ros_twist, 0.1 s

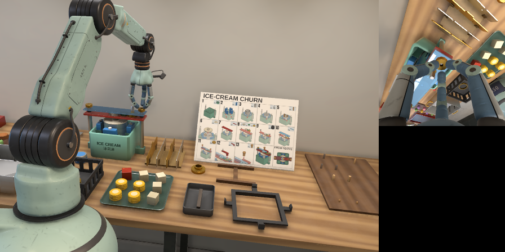R 533 -177 229, 0 1 -100, -99 12 0, 17, tips 0 -15 147, 14 9 147, -17 9 149. Base. Camera -745 -294 679, 92 -6 -39, -4 -100 5

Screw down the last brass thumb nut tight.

twist: {linear: {x: 0.000, y: 0.000, z: 0.000}, angular: {x: 0.00, y: 0.00, z: 0.00}}
gripper: {position: 0.014}
thumb: {thumb_x: 0.000, thumb_y: 0.000, thumb_z: 0.000}
index: {index_x: 0.000, index_y: 0.000, index_z: 0.000}
middle: {middle_x: 0.000, middle_y: 0.000, middle_z: 0.000}
cmd_vel: {linear: {x: 0.000, y: 0.000}, angular: {z: 0.00}}
